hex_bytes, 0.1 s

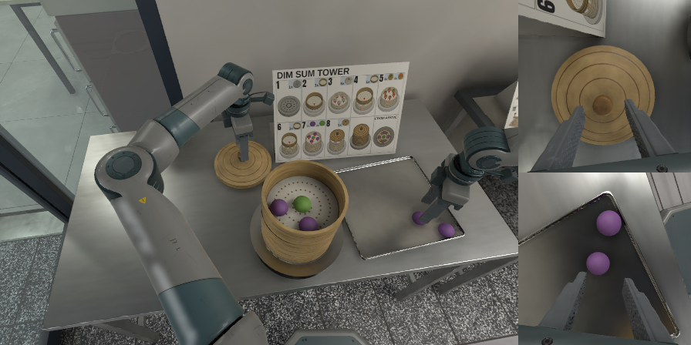R 453 718 375, -1 100 -1, -41 -1 -91, 53. L -62 706 584, 0 100 0, 27 0 -96, 58. Base. Camera 802, -1 82 57, 100 1 0

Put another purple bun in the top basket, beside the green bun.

8087F781080080080095C8008008008008008008B4800800800
